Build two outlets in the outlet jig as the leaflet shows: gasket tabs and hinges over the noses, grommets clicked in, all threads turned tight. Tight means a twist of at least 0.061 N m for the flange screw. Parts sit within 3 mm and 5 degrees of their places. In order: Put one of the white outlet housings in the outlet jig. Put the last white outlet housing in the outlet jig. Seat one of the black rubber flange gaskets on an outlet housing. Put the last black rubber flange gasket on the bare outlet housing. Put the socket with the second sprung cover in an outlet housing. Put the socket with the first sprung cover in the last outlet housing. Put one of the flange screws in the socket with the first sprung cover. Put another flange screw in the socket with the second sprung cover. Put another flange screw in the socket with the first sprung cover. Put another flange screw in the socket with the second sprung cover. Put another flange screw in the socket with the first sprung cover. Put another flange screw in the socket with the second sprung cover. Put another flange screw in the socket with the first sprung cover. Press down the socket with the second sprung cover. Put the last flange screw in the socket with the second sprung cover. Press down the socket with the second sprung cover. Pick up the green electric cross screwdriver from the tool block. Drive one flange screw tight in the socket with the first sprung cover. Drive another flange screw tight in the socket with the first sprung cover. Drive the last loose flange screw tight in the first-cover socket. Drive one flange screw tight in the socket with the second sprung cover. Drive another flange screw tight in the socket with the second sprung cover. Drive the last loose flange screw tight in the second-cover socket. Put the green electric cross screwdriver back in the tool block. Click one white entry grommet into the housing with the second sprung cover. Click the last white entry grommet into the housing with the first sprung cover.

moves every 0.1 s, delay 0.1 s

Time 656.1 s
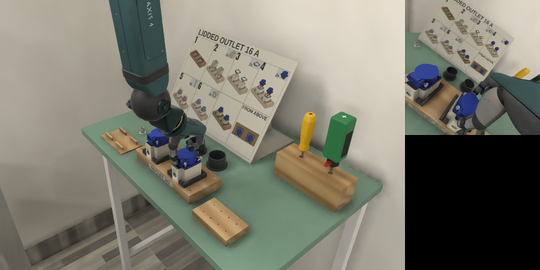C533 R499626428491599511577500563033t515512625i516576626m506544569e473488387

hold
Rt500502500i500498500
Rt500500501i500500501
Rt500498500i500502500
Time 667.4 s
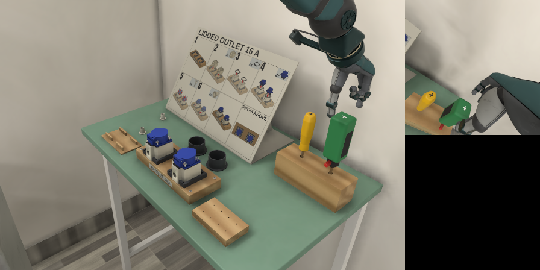C533 R585587420500600500587500548046t515505625i515588626m506544574e493493365

hold
Rt500498500i501503500m500500504
Rt500493500i503509500m499505522
Rt500487500i506514500m498528544
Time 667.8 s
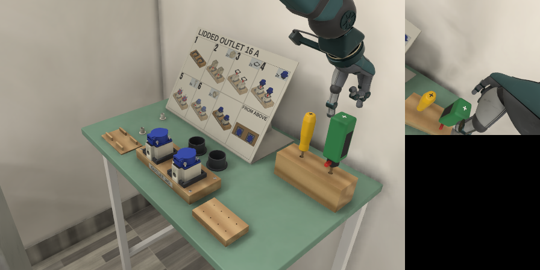C533 R585588420500600500588500548048t515504625i516590626m506543577e493493365

Rt500485499i506514499m499552544
Ri506508498m500552527
Ri503503499m502538508
Rm502518501
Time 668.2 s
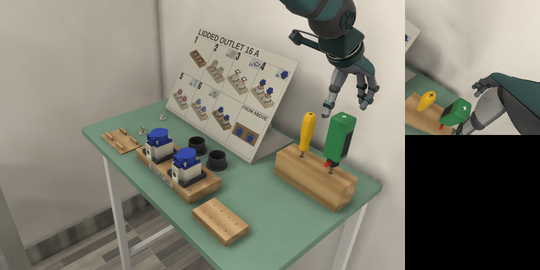C533 R585588420500600500588500548095t515489623i523605624m505594625e493493365

hold
hold
hold
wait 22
R500511500t500517501i500485501m500489499
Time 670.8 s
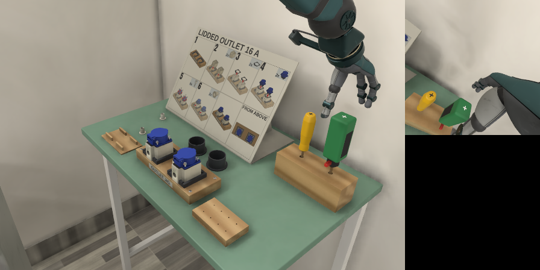C533 R585588420500600500588500548096t515488623i524606624m506606626e493493365

R500521500
R500524500t500515501i500487501m500489500
R500522500i500496500m500489500
R499520500t500503500i500496500m500495500
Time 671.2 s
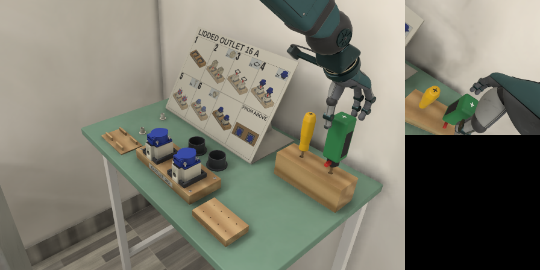C533 R585596420500600500588500548072t515505624i524590626m506594625e495498366

R499516500m500495500
R500508500t500505500i501500500m500499500
Rt500512500i500497500m500495500
Rt500499500i500499500m500498500
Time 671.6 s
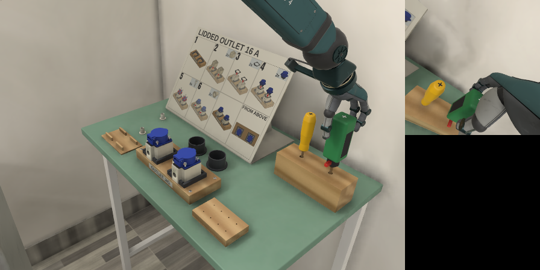C533 R585602420500600500588500548064t515509624i524588626m506588625e495502367

Rt500496500m500499500
Rt500503500i500496500m500495500
Rt500504500
Ri500495500m500495500
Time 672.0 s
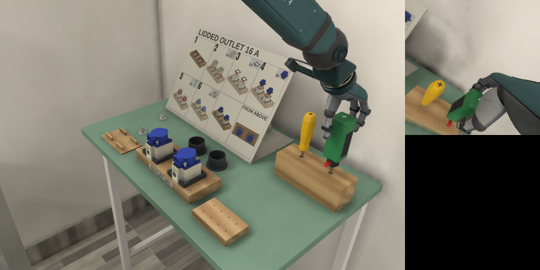C533 R585602420500600500588500548058t515511625i524584626m506584625e495502367

Rt500504500i500495500m500495500
Ri500495500m500495500
Rt500504500i500495500m500495500
Rt500504500i500495500m500495500
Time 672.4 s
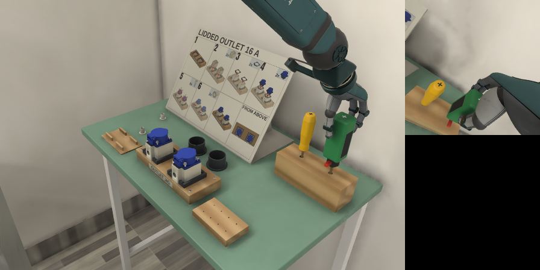C533 R585602420500600500588500548047t515516625i524578626m506577625e495502367

Rt500504500i500495500m500495500
Rt500504500i500494500m500501500
Rt500499500i500494500m500501500
Ri500494500
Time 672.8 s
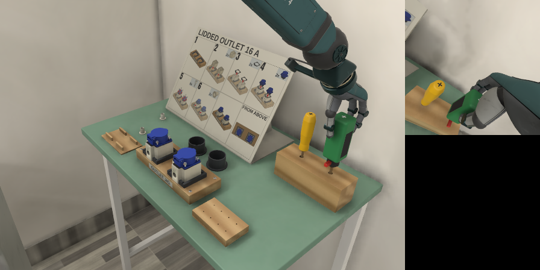C533 R585601420500600500588500548041t515518625i524572626m506576626e495502367

Rt500509499i500496499m500495499
Rt502526494i499490497m500488497
Rt504539487i498484495m499482494
Rt504540485i497481494m499481493
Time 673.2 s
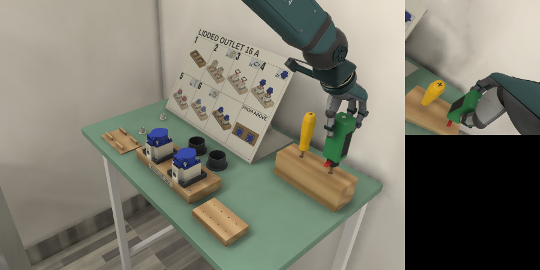C533 R585602420500600500588500548037t515520624i524571625m507574625e495502367

Rt504540485i497479494m499479493
hold
hold
hold
R500489500
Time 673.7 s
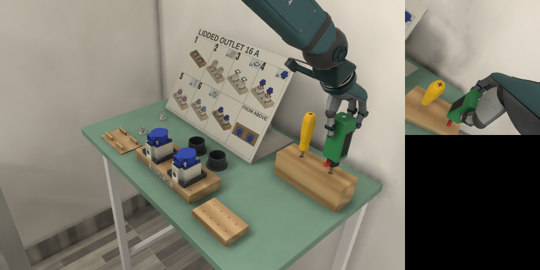C533 R585602420500600500588500548036t515521624i523571625m506574625e495502367

R500477500
R500462500
R496454501
R479461507500497500500
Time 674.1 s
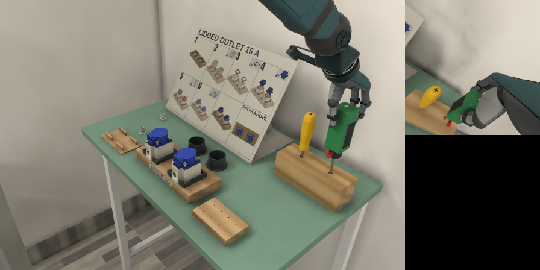C533 R585593420500600500588500548036t516521625i523571626m506573625e494496366

R459474514499495500500
R446485518500493500500
R441492520500492501500
R439495521499492501500
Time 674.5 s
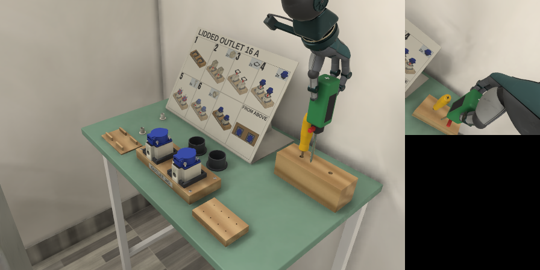C533 R569580425501600500584499554036t516521625i523571626m506573625e485478366

R439496521500491501500
R439496521500491501500
R438495522500490501500
R438495522500490501500
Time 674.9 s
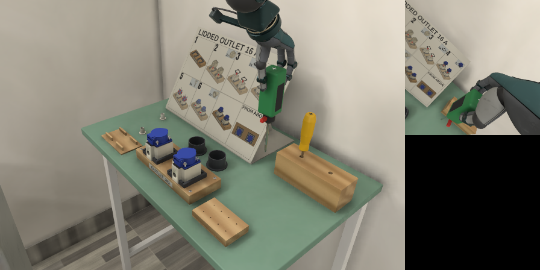C533 R543579433501600500576499565036t516521625i523571626m506573625e473467369

R438496522500489501500
R439496522499489501500
R441496521499489501500
R446497519500490501500
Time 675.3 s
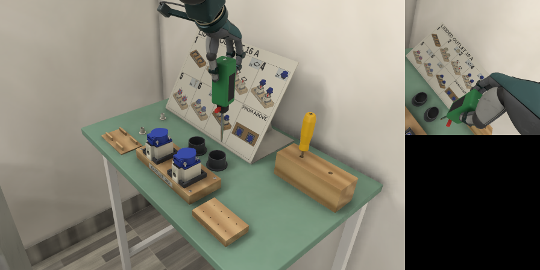C533 R516577441501600500565500576036t516521625i523571626m506573625e462459372

R451497518500491500500
R458497516500492501500
R464497513500493501500
R471497510500494500500
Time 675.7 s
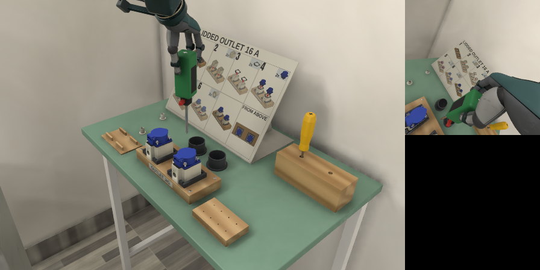C533 R496576447500600499553500585036t516521625i523571626m506573625e453456373

R478498508500496500500
R488501505
R496504502
R499505501500500500500t502539485
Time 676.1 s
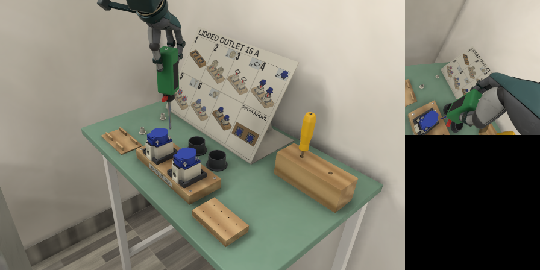C533 R486576450500600500548500588036t516521625i523571626m506573625e449455374

R498505500
R498505500
R498504500
R499502500
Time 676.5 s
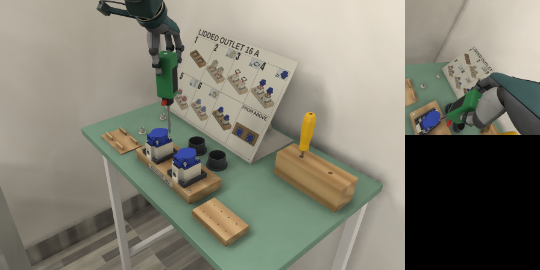C533 R486578450500600500548500588036t515521624i523571626m506573625e449456376

hold
hold
hold
R500501500499499500500
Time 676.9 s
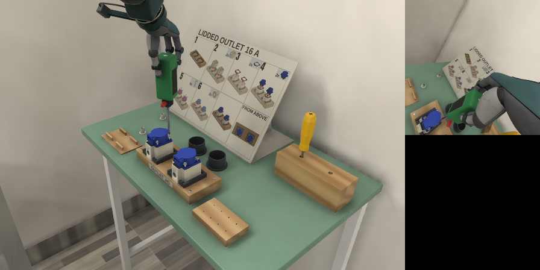C533 R486579450500600500548500588036t515521624i523571626m506573625e450457376

R501503501
R501503501
R500504500
R500507499
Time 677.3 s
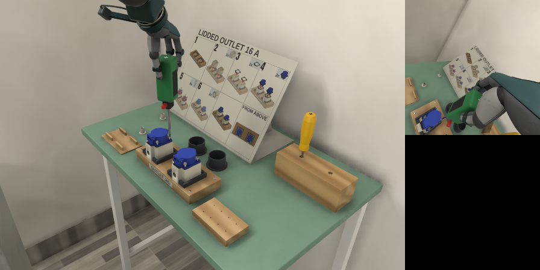C533 R486581451500600499547501588036t515521624i523571626m506573625e450457377

R500509499
R499509499
R499509499
hold
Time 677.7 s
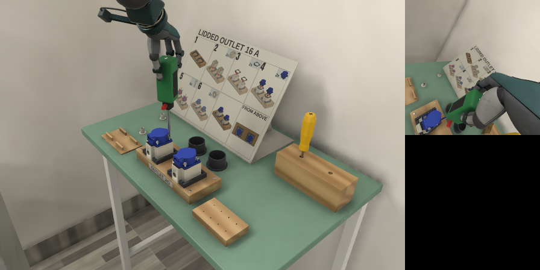C533 R486582451500600499547500588036t514521624i523571625m506574625e451458378

Rt505539485
hold
hold
R500509499
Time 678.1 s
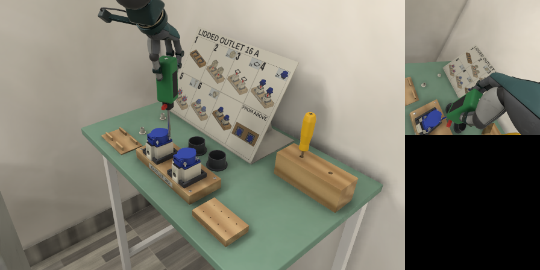C533 R486582451500600499547500588036t515521624i523571625m506573625e451458378

hold
R500509498
R500509498500501501500
hold
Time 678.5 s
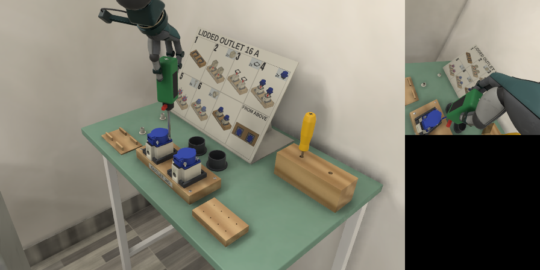C533 R486582451500600499547500588036t515521624i523571625m506573625e451459378

R501509498500501501500
R501508498500502501500
R501508498
R501508498500501501500
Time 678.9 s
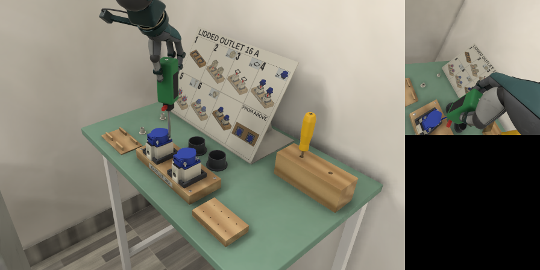C533 R486582451499600500549500587036t515521624i523571625m506573625e451459378

R501508498
R500508498500501501500t503539485m500480493
R500507498
R500504498
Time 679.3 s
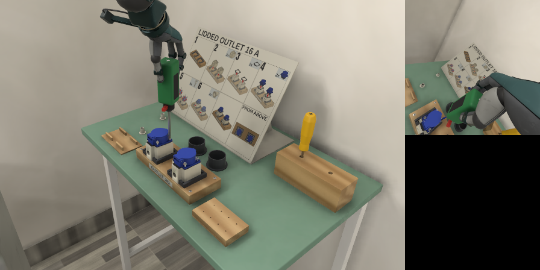C533 R487583450498600501551500586036t515521624i523571625m506573625e451459378

R500500499
hold
hold
hold
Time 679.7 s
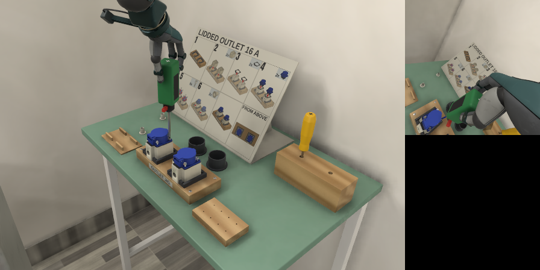C533 R487583450498600500551501586036t515521624i524571626m507573625e451459378

R500503500
R501506500
hold
hold
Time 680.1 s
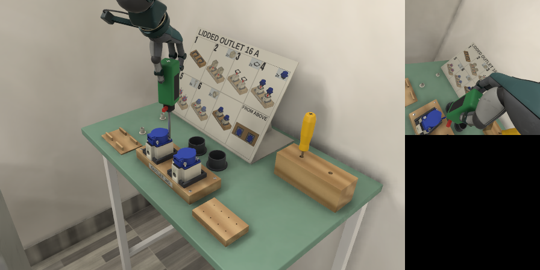C533 R487583450498600501551500586036t515521624i524571625m507574625e451459378

R499502500
R499499499
R500499499
hold
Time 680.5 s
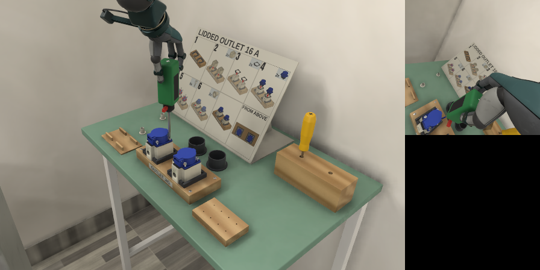C533 R487583450498600500551501586036t515521624i524571626m507574625e451459378

hold
hold
R501503500
R501505500
R500506499
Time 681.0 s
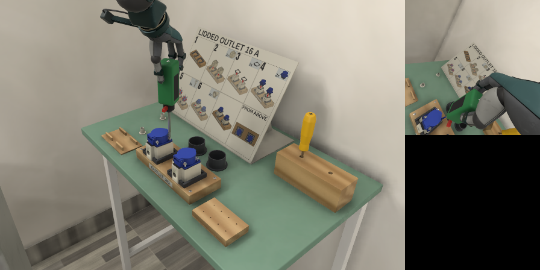C533 R487583450498600500551500586036t514521624i524571625m507574625e451459378

R500505499
R500502499
R500499499
hold
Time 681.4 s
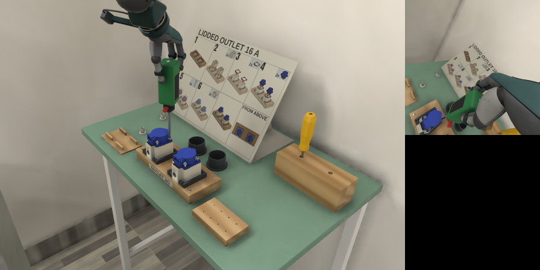C533 R487583450498600500550501586036t512521624i524570625m507574626e451459378

R501499499500501500500
Rt509540485i498481494m498479492
hold
hold
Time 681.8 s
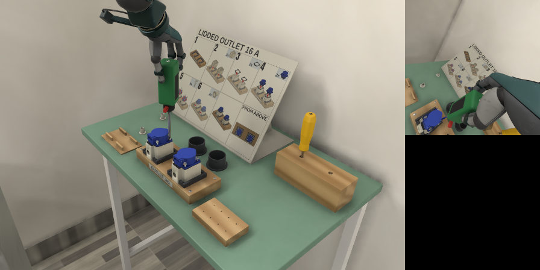C533 R486583450498600501551500586036t511521624i524570625m507574626e451458378

hold
R502499499
hold
R502499498
Rt509540485
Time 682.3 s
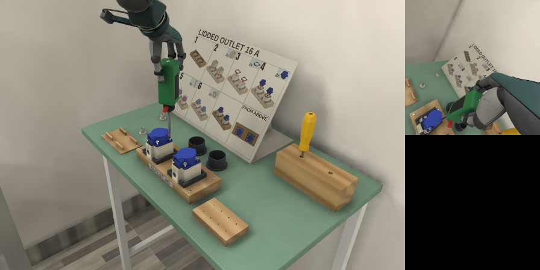C533 R487583450498600500551501586036t512521624i524570625m507574626e451458378

R502499499
hold
hold
R496500502498495497500
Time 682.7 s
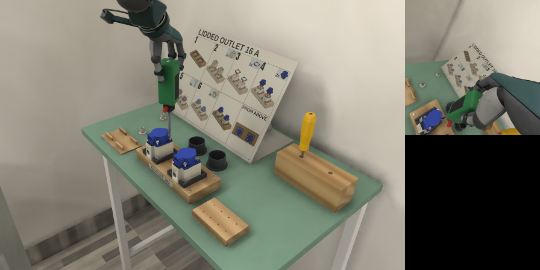C533 R487583450498600500551501586036t514521624i525570625m507574626e451458378

R490500505496489494500
R492499504497491495500
R496499502498495497500
R498498501
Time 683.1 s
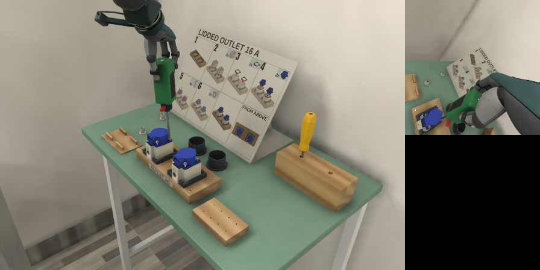C533 R484583451504600497540501592036t518520625i524570625m506573625e450459379

R498498500500498499500
R498497500
R499496500500500500500
R502496499500502501500
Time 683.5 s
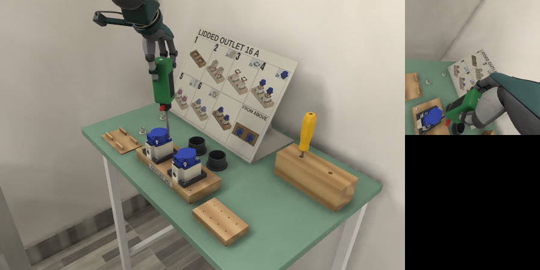C533 R483582452506600496537501593036t518520625i524570625m506572625e449458379

R504496498501504502500
Rt502541484i497480494m499482493
R501498499
hold
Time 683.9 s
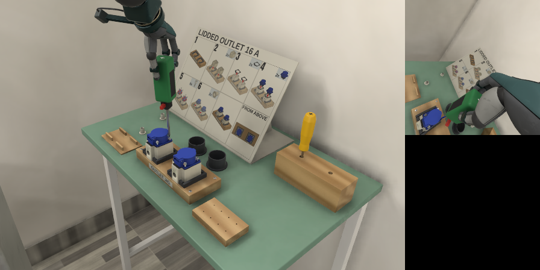C533 R484581451504600497541501591036t518520625i524570626m506572625e449458378

R500499500
hold
Rt501540484
R499499500
hold
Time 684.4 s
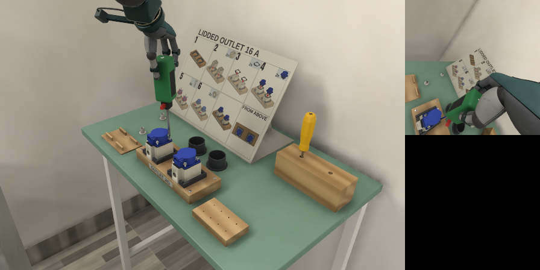C533 R484581451504600497541501591036t517521624i523571626m506572625e449458378

R499499500
hold
Rt501540485
hold
R501494499500501500500
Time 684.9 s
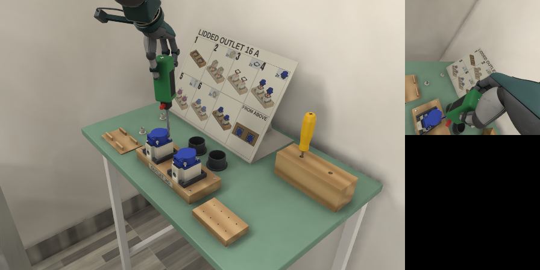C533 R484581451504600497541501591036t517521624i523571626m506573625e449458378

R504488498501504502500
R499485498502504502500
R487487499501501502500
R479491501500498501500t501540485
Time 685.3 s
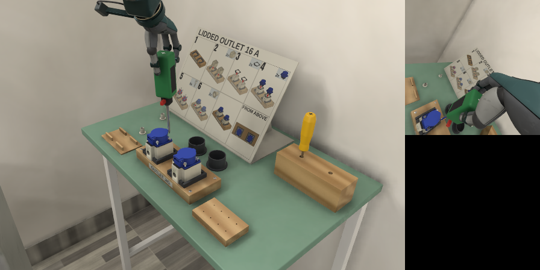C533 R484577451502600498544501590036t516521624i523570626m506573625e448455376

R476496503500496500500
R478498503500496500500
R482499503500497500500
R487500502500498500500
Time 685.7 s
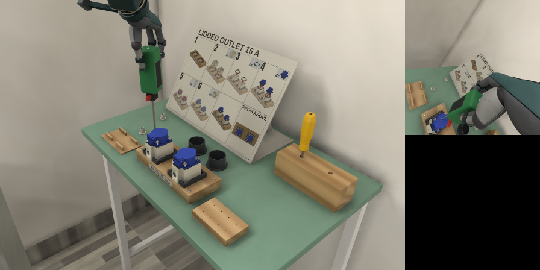C533 R475575451501600499540501592036t515521624i523570626m506573625e444453374

R493502501
R498504501
R500506500500500500500
R501506500
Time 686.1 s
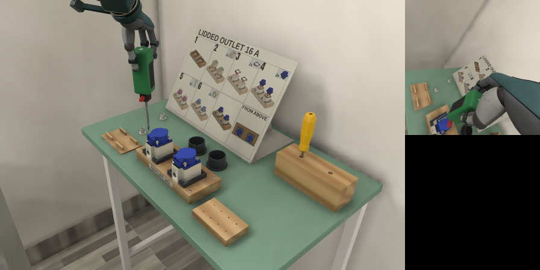C533 R471577452500600499538501593036t514521624i523570626m506573625e443453375

R502505499
R502503499
hold
R500499500
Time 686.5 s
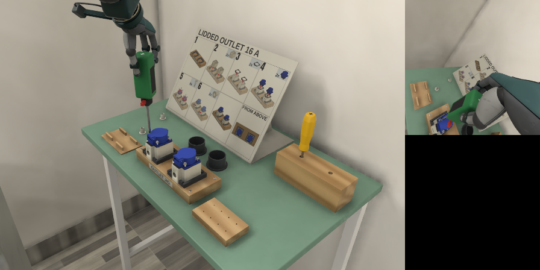C533 R472579452501600499538501592036t514521624i523570626m506573625e444455377

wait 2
R500501500
R500503500500501500500
R499505500
R500508500
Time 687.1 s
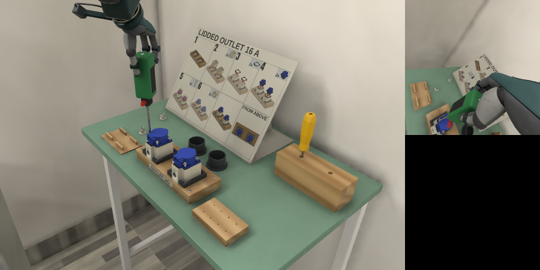C533 R472580452500600499538501592036t514521624i523570626m506573625e444455377

R500509501500500500500
R500509499
R499509498
R500509499t506540485m500480493
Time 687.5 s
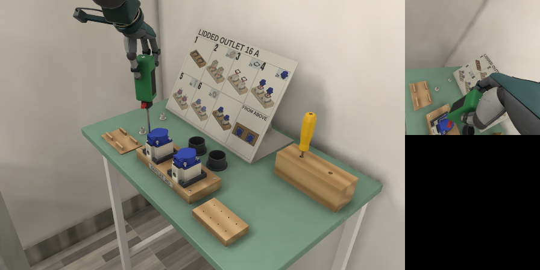C533 R472582452500600500538500592036t513521624i523570625m506574625e445456379

hold
hold
R499509498
hold
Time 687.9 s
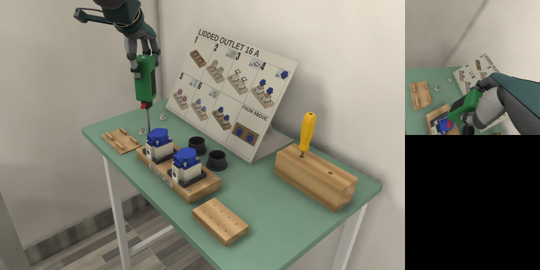C533 R472582452500600499538500592036t515521624i523571626m506573625e445457379

R499509499
R500509499
R500509498500501501500
R501509498
